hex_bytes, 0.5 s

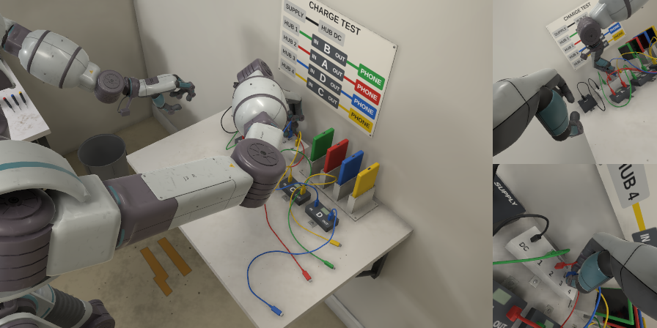R 144 998 1094, 21 91 -35, 75 8 66, 2, tips 27 40 153, 24 71 155, 9 54 83. L -205 950 1171, 53 82 21, -76 57 -30, 13, tips 25 -35 133, 26 -81 135, 9 -54 93. Base. Camera 1882, 0 73 69, 100 0 0

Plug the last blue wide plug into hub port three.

8027E28037C07F8782FFF800800800800800800800800800800800800800800800E3C800800800800800800800800800800800800
